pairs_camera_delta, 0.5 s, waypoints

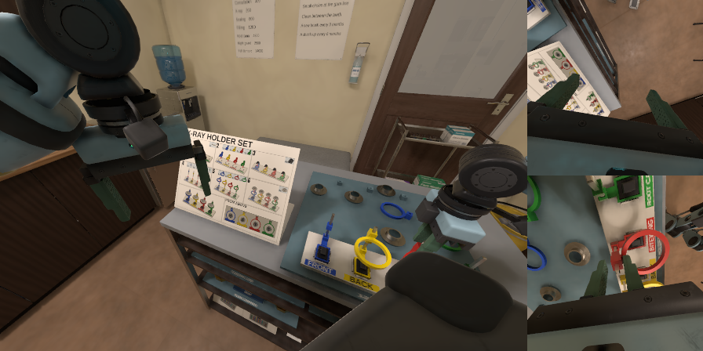R 367 160 406, 0 81 59, -40 54 -74, 26. L -154 37 282, 0 81 59, -89 27 -36, 110. Base. Camera 1357, 0 -81 -59

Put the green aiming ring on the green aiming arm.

R: position x=+44 y=-46 z=+5 rotation rx=-0.2 ry=+0.9 rz=+1.2 grip=+6 | L: position x=+0 y=+0 z=+0 | base forward=+0 left=+0 turn_left=+0.0
